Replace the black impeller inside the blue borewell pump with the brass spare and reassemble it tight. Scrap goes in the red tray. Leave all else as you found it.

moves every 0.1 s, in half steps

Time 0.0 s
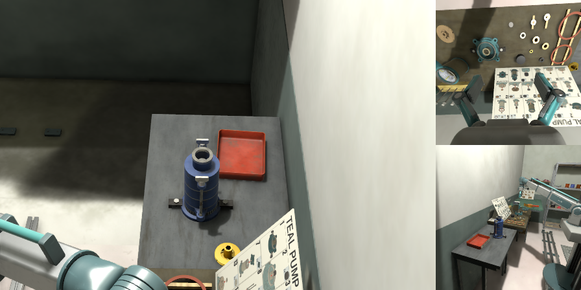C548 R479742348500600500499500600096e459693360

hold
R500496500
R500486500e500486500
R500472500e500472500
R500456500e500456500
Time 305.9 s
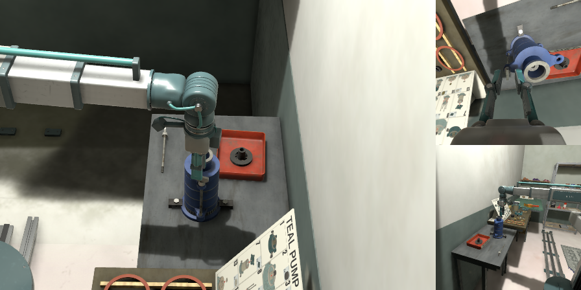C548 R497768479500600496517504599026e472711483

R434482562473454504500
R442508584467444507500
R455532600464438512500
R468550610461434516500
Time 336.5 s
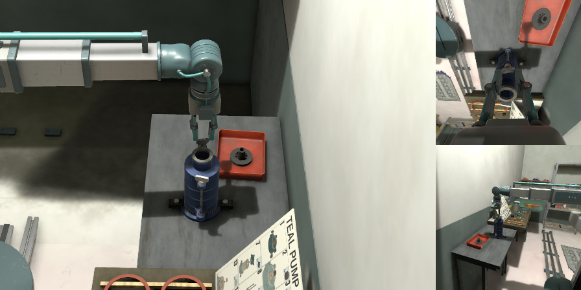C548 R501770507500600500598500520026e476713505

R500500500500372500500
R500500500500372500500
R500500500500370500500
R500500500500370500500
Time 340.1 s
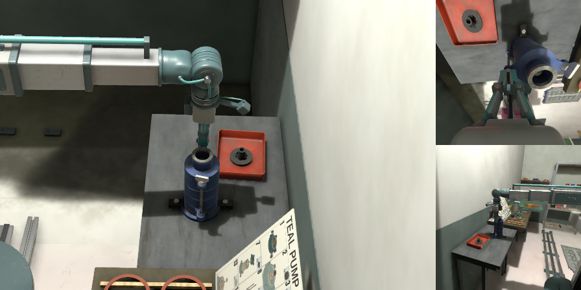C548 R501775507500600500493500400005e476717505

R500500500500540500500
R500500500500572500500
R500500500500598500500
R500500500500614500500
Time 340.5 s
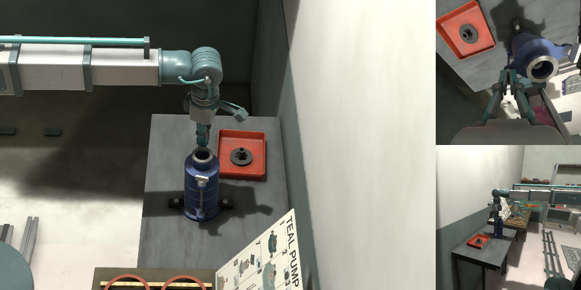C548 R501775507500600500458500409005e476717505

R500500500500620500500
R500500500500622500500
R502500501500622500500
R501500503500622500500
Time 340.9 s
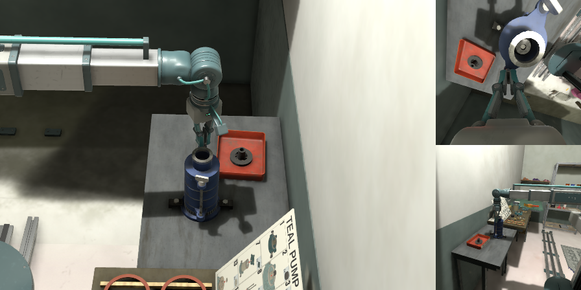C548 R501775507500600500408500461005e476717505

R501500503500622500500
R503500502500622500500
R503500502500624500500
R503500502500624500500
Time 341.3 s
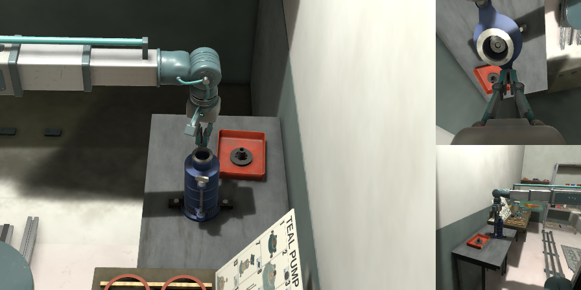C548 R500775507500600500403500525005e476717505

R505500503500624500500
R505500503500614500500
R506500502500600500500
R506500502500574500500
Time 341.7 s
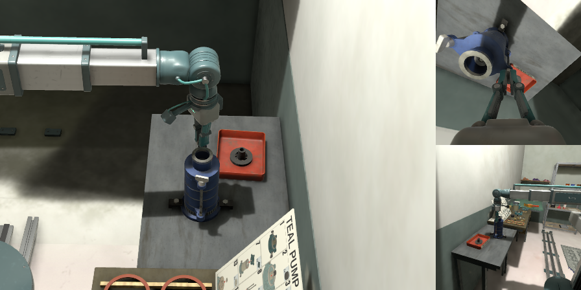C548 R500775507500600500451500587005e475717505

R506500502500542500500
hold
hold
hold
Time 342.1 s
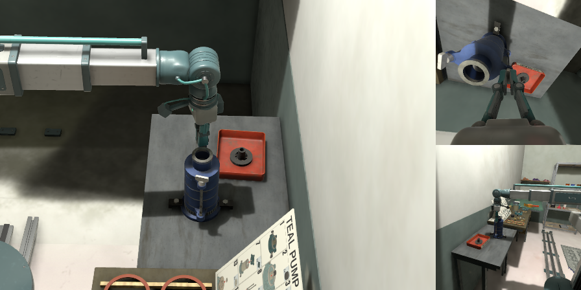C548 R500775507500600500468500595005e475717505

R507500500500524500500
R507500500500550500500
R507500500500578500500
R507500500500594500500
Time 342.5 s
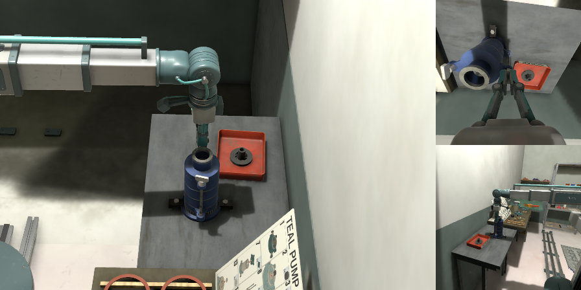C548 R500775507500600500492500600005e475717505

R507500500500594500500
R507500500499580502500
R508500498499552502500
hold
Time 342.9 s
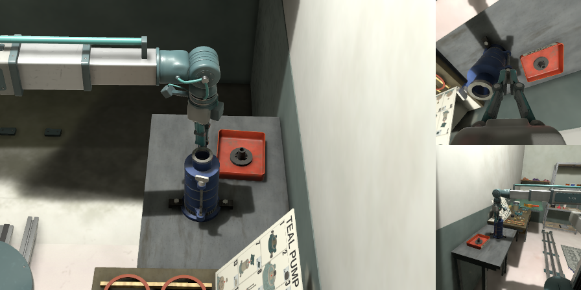C548 R500775508500600500541500591005e475717505

R507500497500508500500
hold
hold
R507500497500524500500
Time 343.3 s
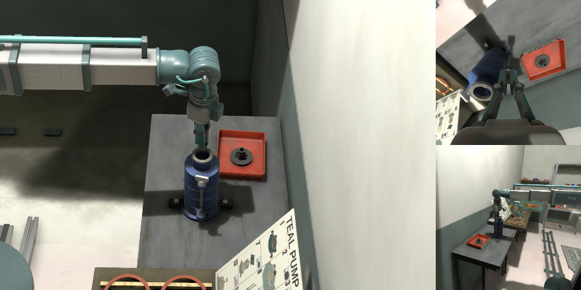C548 R500775508500600500544500590005e475717505

R507500497500550500500
R507500497500578500500
R507500497500594500500
R507500497500594500500
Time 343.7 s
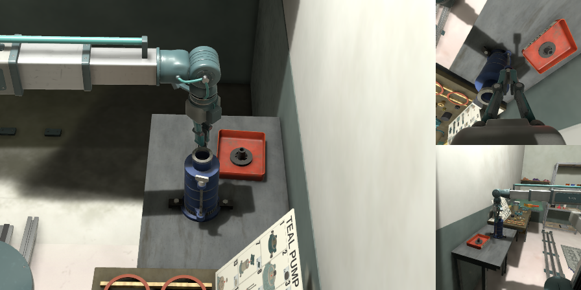C548 R500775508500600500576500565005e475717505

R507500497500582500500
R505500496500552500500
hold
hold
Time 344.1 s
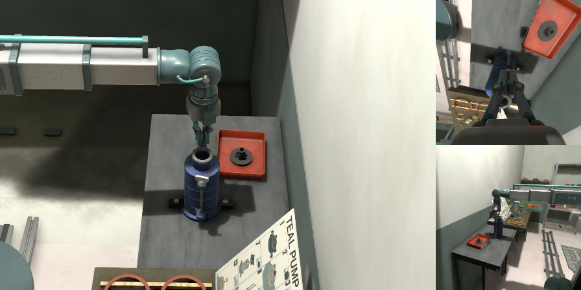C548 R500775508500600500594500533005e475717506

R505500496500502500500
hold
hold
R505500496500524500500
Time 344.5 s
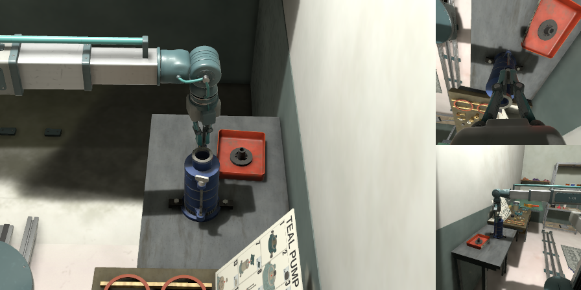C548 R500775508500600500595500532005e476717506

R505500496500550500500
R505500496500580500500
R503500495500596500500
R503500495500594500500
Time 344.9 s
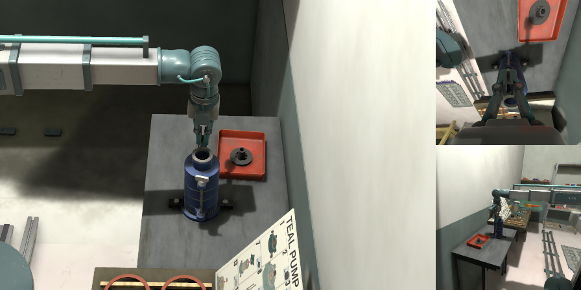C548 R500775508500600500599500485005e476717506

R503500495500582500500
R503500495500554500500
hold
hold
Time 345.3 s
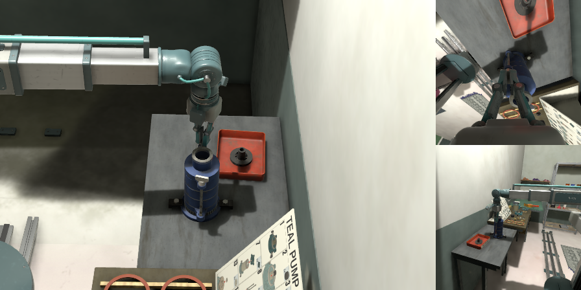C548 R501775508500600500591500458005e476717506

hold
hold
R500500496500518500500
R500500496500532500500
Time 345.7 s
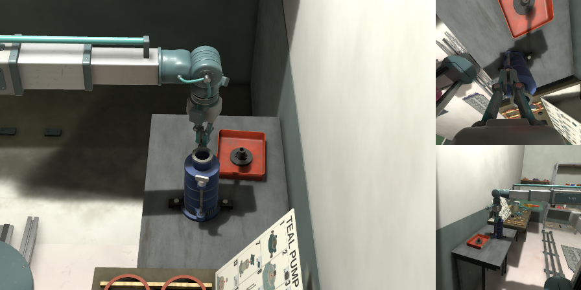C548 R501775508500600500589500454005e476717506

R500500496500542500500
R500500496500542500500
R500500496500532500500
hold
